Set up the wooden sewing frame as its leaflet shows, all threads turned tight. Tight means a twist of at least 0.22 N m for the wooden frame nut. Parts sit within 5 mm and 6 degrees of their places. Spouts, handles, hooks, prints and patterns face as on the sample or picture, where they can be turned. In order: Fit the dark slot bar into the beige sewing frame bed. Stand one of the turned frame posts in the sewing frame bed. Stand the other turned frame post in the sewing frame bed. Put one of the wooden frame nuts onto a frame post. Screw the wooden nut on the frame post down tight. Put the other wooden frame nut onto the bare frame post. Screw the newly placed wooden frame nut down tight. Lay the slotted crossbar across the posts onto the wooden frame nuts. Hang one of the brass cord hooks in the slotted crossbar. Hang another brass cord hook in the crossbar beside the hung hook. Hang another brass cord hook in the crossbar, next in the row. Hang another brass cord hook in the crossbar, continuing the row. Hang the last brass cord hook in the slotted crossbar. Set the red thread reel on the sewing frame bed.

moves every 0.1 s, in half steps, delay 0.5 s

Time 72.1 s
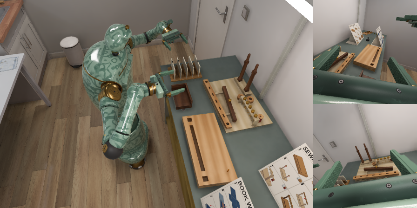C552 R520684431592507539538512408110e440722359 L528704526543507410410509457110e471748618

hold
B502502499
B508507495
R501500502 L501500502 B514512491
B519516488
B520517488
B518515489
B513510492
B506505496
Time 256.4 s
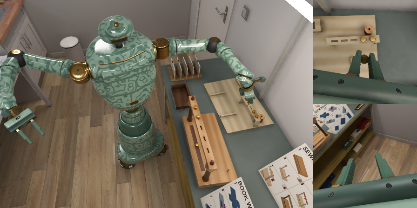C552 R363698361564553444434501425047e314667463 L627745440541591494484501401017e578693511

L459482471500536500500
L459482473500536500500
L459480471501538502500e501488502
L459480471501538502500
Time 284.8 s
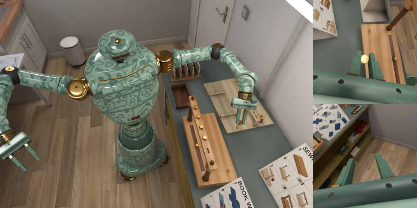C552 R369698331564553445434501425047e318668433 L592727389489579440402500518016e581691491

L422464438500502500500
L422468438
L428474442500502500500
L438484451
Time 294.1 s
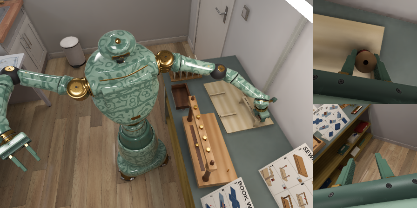C552 R369698331564553445434501425047e318669433 L657780437533594504510501401035e580706471

L487478404500536500500
L485496394500536500500
L478504393500536500500
L468504396500536500500
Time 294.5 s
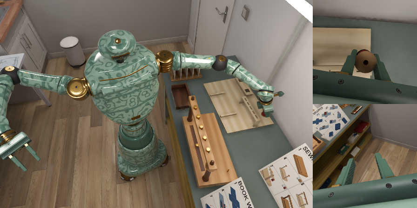C552 R368698332564553445434501425047e318669433 L655762429533594497489501401035e582698476

L452502405500536500500
L437502415498536501500
L424500424498536501500
L418500431498536501500
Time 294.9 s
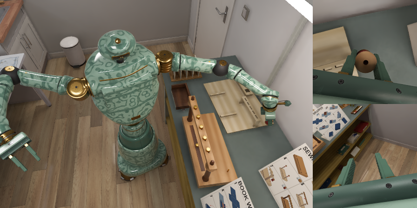C552 R369698331564553445434501425047e318668433 L652761408531594489465501406035e580699461

L413500435500536500500e502490499
L411502436501536502500
L411502436499536503500
L411502436498536501500
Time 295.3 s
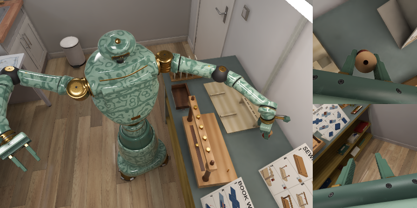C552 R369698331564553445434501425047e318668433 L638762389527594481440501420035e579699455

L411500436500534500500
L409500437501534502500
L409502437500536500500
L412504440498536501500
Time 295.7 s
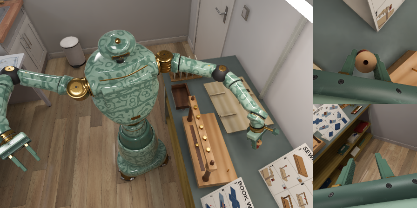C552 R369698331564553445434501425047e318668433 L619762374520594474421500439035e578698454

L421510445498532501500
L433518453500530500500
L456522470500522500500
L480522486500512500500
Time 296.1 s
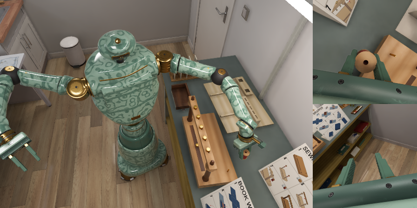C552 R369698331564553445434501425047e318668433 L599763360512594470407500463035e575698447

L494516496
hold
hold
hold
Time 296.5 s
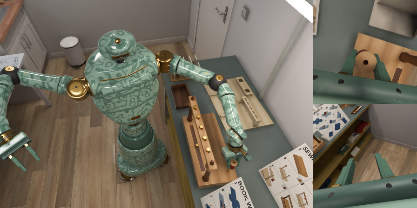C552 R368698331564553445434501425047e318668433 L584767350505594467401500485035e571701439

hold
hold
L501496502
hold
hold
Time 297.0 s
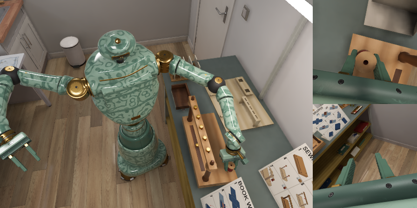C552 R369698331564553445434501425047e318669433 L583769350505594467401500486035e571702438

hold
L501506502498500501500
L501514502
L500516500
L498514501
L498512501
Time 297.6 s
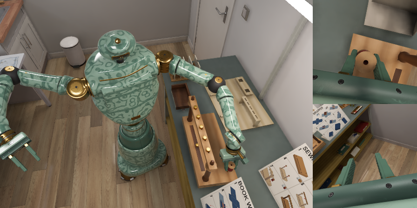C552 R369698331564553445434501425047e318669433 L583769350505594467401500486035e571702438

L500510500
hold
L501502502
hold
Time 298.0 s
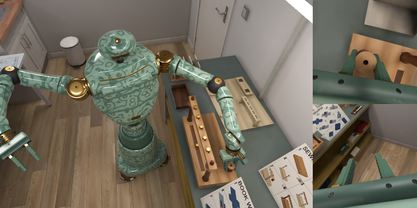C552 R369698331564553445434501425047e318669433 L583772350504594467401500486035e571704438

hold
L500514500
L500530500
L498532501
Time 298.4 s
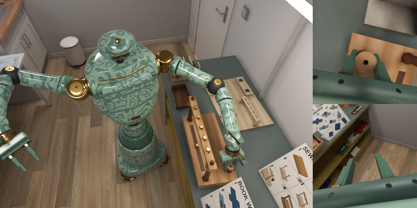C552 R369698331564553445434501425047e318669433 L583773350504594467401500486035e570705438

L500524500500500500520
L501514502
hold
hold
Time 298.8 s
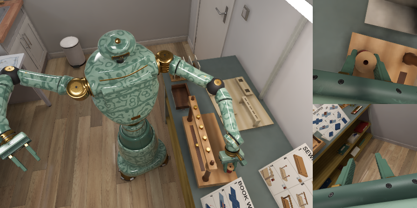C552 R369698331564553445434501425047e318669433 L583777350504594467401500486035e570706437

hold
hold
R500500500500500500540 L498482505
R500500500500500500540 L497462510
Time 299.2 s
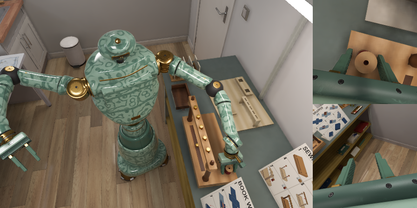C552 R369698331564553445434501425047e318669433 L583780350504594467401500486055e569708437

R499498503500500500540 L499448513
R499498503500500500524 L499440515
L497430520
L495424526500500500540
L496422527500500500540
L495428526500500500540
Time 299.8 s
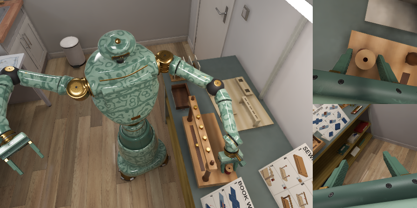C552 R369698331564553445434501425101e318669433 L583775351504594467401500486055e571704440

L495444519501500502514
L499462513
L500482506
hold
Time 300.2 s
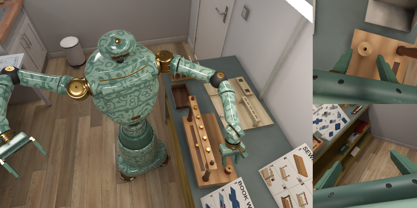C552 R368698331564553445434501424110e318669433 L583759356505594466401500486082e576696447

hold
hold
hold
hold
